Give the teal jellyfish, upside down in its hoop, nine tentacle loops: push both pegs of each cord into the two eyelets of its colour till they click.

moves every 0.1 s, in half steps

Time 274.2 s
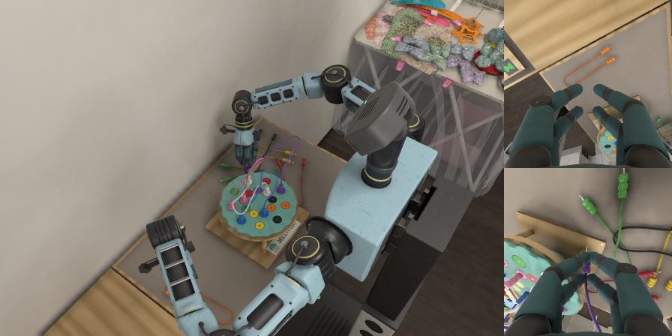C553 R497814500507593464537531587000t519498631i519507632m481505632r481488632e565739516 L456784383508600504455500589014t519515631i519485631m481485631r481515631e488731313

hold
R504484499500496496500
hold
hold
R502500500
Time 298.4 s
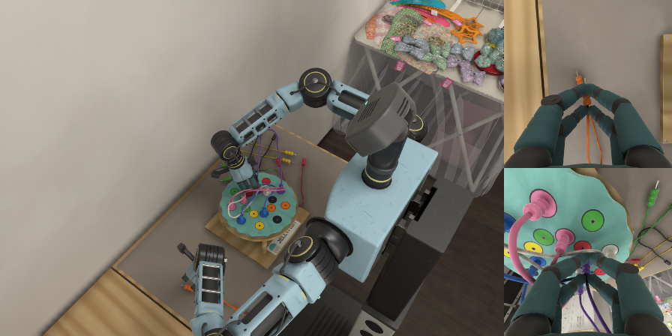C553 R500804469534594507480500598000t519494630i519507631m481507631r481489631e546726497 L461819396475595520564500577000t519503632i519494633m481492633r481507633e486738315

R492488499500500504500i500509500m500510500r500495500
R482476498499500508500t500490501i500510500m500510500r500495500e499484494
R468458494496500514500t500493501i500510501m500504500r500497500e497476492
R457438491496500518500t500494501i500509501r500499500
R445422487496500520500m500499500
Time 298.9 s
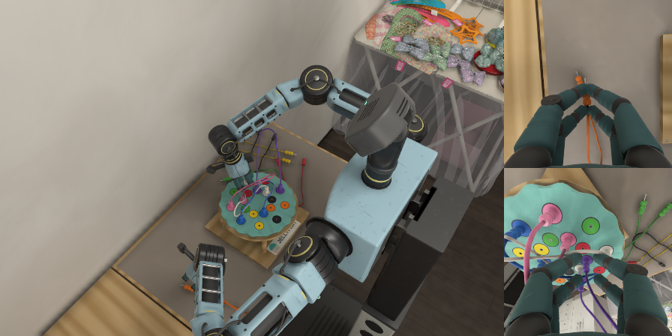C553 R495798469528596506480500598015t518485631i519516631m481516631r481484631e546722496 L461819396475595520564500577000t519503632i519494633m481492633r481507633e486738315

R439410484495500522500t500496500i500506501
R435408484495500524500i500503500
R439414484495500522500t500503499i500495498m500494498r500506498
R457438489498498516500t500510497i500485494m500485494r500515494
R476462495t500517493i500475488m500476488r500524488
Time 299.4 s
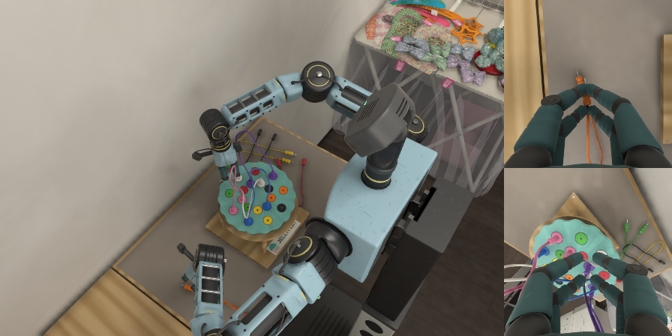C553 R484783466516599503480500598005t518489629i519510628m481508628r481492628e546717493 L460819396475595520564500577000t519503632i519494633m481492633r481507633e486738315

Rt500518492i500474486m500476486r500525486
Rt500493503i500509504m500509503r500491503
R504498502500500502500m500510504r500490504
R504498500
hold
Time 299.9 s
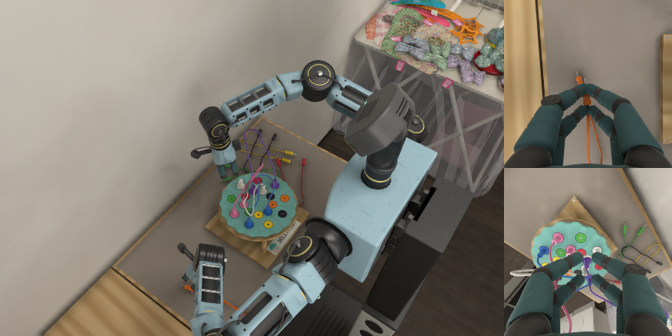C553 R483782466515599503480500598012t518486631i519514630m481514631r481486631e546716493 L460819396475595520564500577000t519503632i519494633m481492633r481507633e486738315

hold
Ri500501501
hold
hold
hold
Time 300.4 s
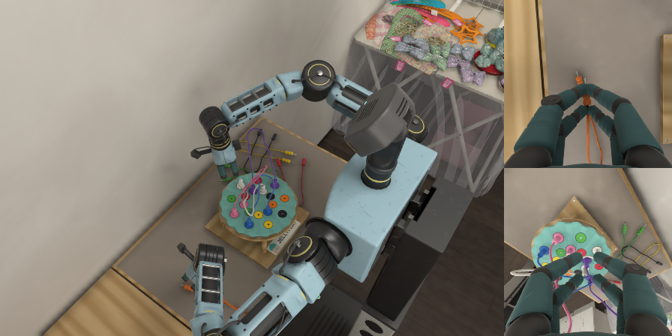C553 R483782466515599503480500598014t518485631i519515631m481515631r481485631e546716493 L460819396475595520564500577000t519503632i519494633m481492633r481507633e486738315

hold
hold
hold
hold
hold
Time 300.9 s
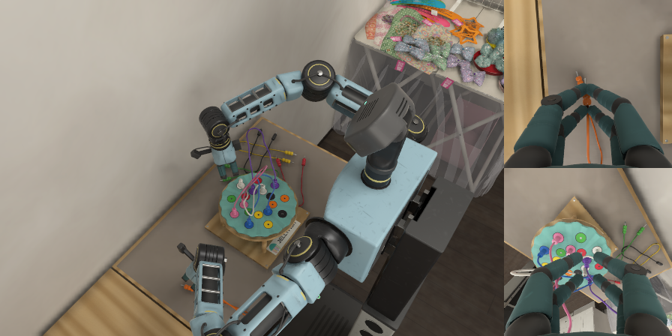C553 R483782466515599503480500598014t518485631i519515631m481515631r481485631e546716493 L460819396475595520564500577000t519503632i519494633m481492633r481507633e486738315

hold
hold
hold
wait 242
R511478505500502500500 L518486504498510498500
R526458515500506500500 L533472510495520495500
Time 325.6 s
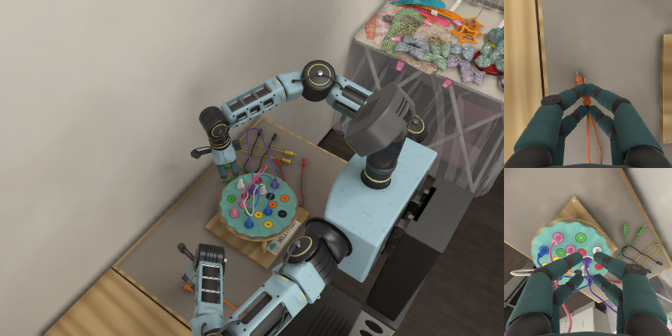C553 R483781466515599503480500598014t518485631i519515631m481515631r481485631e546715493 L461819396476595520564500577000t519503632i519494633m481492633r481507633e486738315

R554452533500516498500 L544462516491532491500
R584458553501530494500 L552458521487540488500
R607474568499540492500e579466580 L554458523485546488500
R617488577499548490500e592472584 L554458523483550488500
R625500578499550490500e601480583 L554460523481550488500
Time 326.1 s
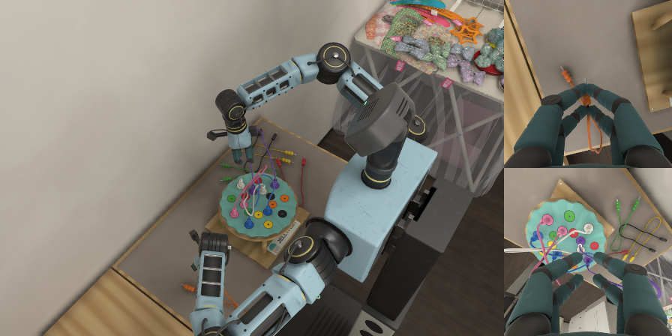C553 R498774475517598500498500600014t518485631i519515631m481515631r481485631e558709505 L470812400487598518581501558000t519503632i519494633m481492633r481507633e485738316

R627506578499552490500e607490578 L554460521481550490500
R629508578497552490500e614496572 L556460519481550490500e469512537
R629510578497552490500 L556460519481550492500
R629510578496552487500 L556460519481550494500
R629510578496552487500 L556460519478550495500
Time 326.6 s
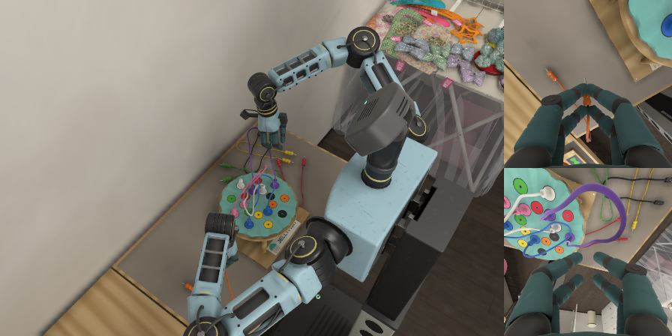C553 R522776491522597492532500595014t518485631i519515631m481515631r481485631e581708520 L480804403497600508596501528000t519503632i519494633m481492633r481507633e480740323

R629510578495552489500 L556460521478550495500
R631512579495552489500 L556460523478550497500
R632514577495552489500e645536518 L555462525478550499500
R630516574495550491500 L555464527478550499500
R622522570493548491500 L555468531478550501500e461514606
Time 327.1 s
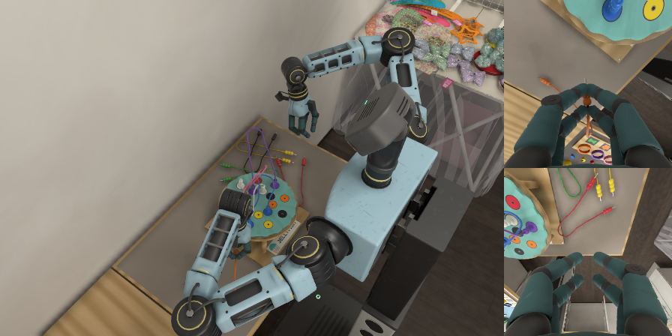C553 R546778506523596481562501578014t518485631i519515631m481515631r481485631e609714526 L491797407499600494600501494000t519503632i519494633m481492633r481507633e472744337

R611528562495542493500e620570491 L554470533479550504500e464506608
R587538549495532493500 L552472537479550505500e467490619
R562542534499520494500 L551474541481550506500e474472626
R536534519 L547478544481550506500e479454624
R519520506 L545480544481550508500e488442628
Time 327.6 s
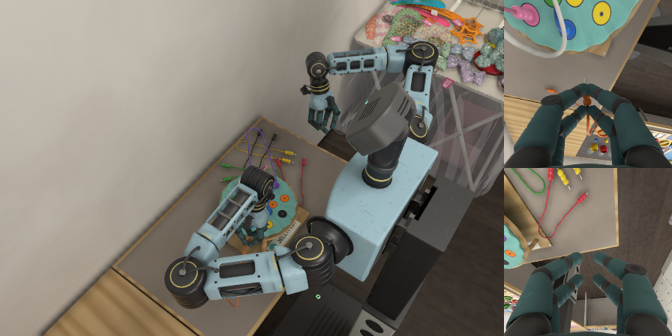C553 R562784515521594473577501564014t518485631i519515631m481515631r481485631e626724524 L501792415491598482592501461000t519503632i519494633m481492633r481507633e466742359

R508508501500502498500 L543484546481550510500e498430629
L541486547482550512500e511424626
L538490549484550512500e522422620
L534492551484550512500e534418615
L530496550486550514500e543420608
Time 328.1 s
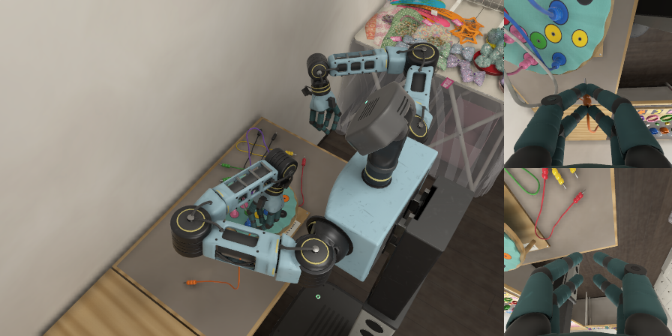C553 R563786515522594473578500563014t518485631i519515631m481515631r481485631e627725524 L508789423478595476576501435000t519503632i519494633m481492633r481507633e468728384

L528498552486550514500e550430601
R500498496 L526500552488550515500e555434591
L526500552490550517500e560448586
L524500549490550517500e559464578
L524502549492550519500e558476572
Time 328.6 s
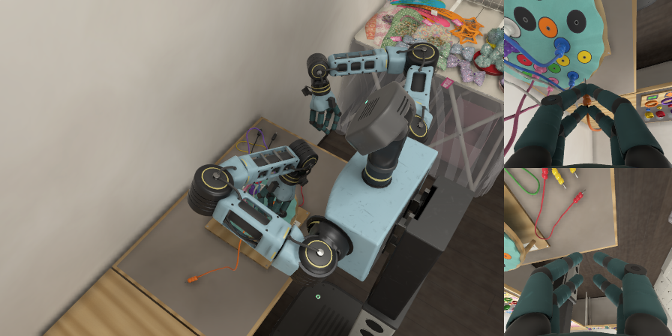C553 R563786515522594473578500563014t518485631i519515631m481515631r481485631e627725524 L513789435459588478548500412000t519503632i519494633m481493633r481507633e478716402

L524504549494550519500e563466564
L522506549496550520500e567468561
L522510551496550520500e564476554
L522514551496548520500
L521530557498542516500
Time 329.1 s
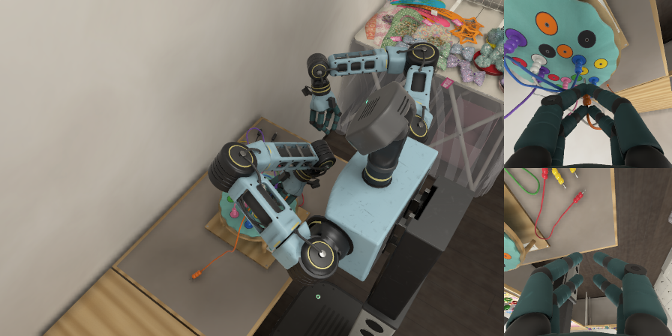C553 R563786515522594473578500563014t518485631i519515631m481515631r481485631e627725524 L517790445442581490516500401000t519503632i519494633m481493633r481507633e491711414

L521544561501532512500e546536548
L516552548501520508500
L512550530
L506536513
hold
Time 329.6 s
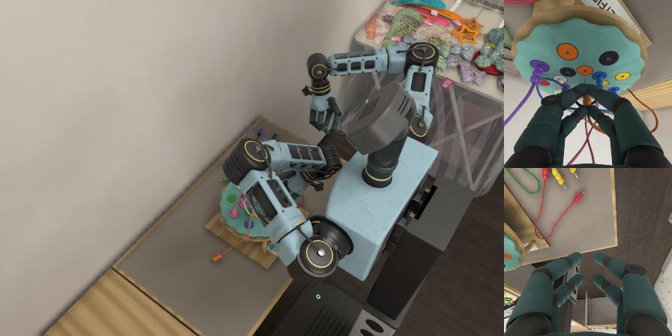C553 R563786515522594473578500563014t518485631i519515631m481515631r481485631e627725524 L519798454436577498502500400000t519503632i519494633m481493633r481507633e498717421

L500508498
hold
hold
hold
hold
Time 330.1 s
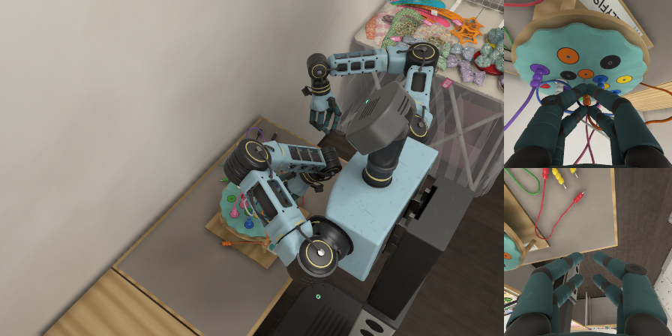C553 R563786515522594473578500563014t518485631i519515631m481515631r481485631e627725524 L519800455437577499502500400000t519503632i519494633m481493633r481507633e498718422

hold
R499498494 L499500494
L499500492
hold
R499498496
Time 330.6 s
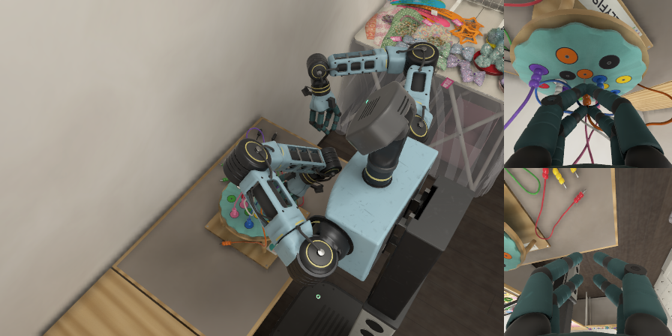C553 R563786515522594473578500563014t518485631i519515631m481515631r481485631e627725524 L519800454437577499502500400000t519503632i519494633m481493633r481507633e498718422

hold
hold
hold
hold
hold
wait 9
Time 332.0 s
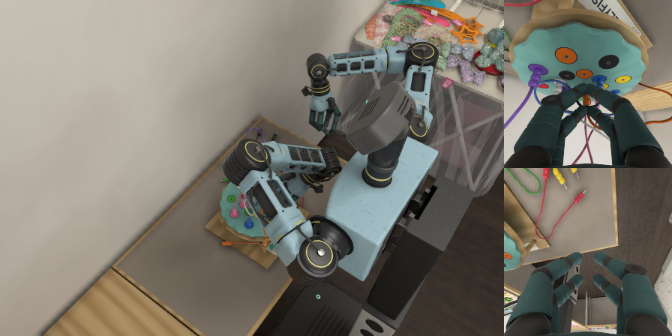C553 R563786515522594473578500563014t518485631i519515631m481515631r481485631e626725524 L519800454437577499502500400000t519503632i519494633m481493633r481507633e498718422

hold
hold
hold
hold
hold
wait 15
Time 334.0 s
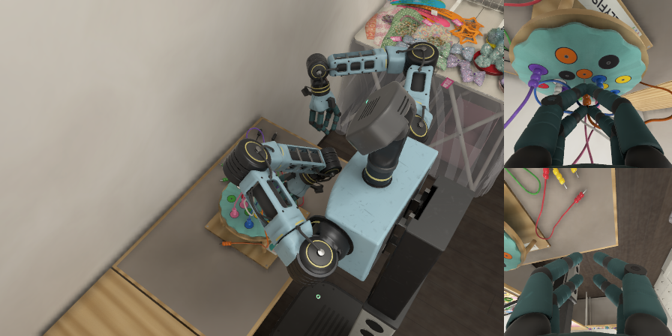C553 R563786515522594473578500563014t518485631i519515631m481515631r481485631e626725524 L519800454437577499502500400000t519503632i519494633m481493633r481507633e498718422

hold
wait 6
L502504498
L502510496
L500514496
L499516496
